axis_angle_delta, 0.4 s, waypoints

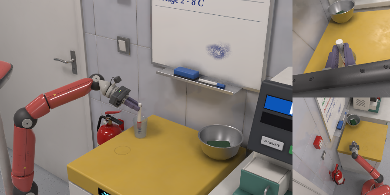R 605 36 1025, 81 -41 -42, -45 -89 0, 14. Camera 516 -1527 1809, 7 90 -43, 100 -9 -2

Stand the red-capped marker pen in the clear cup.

position: -0.1 0.0 -3.2; rotation: 0.83 -0.55 0.02 0.4; gripper: 3.8
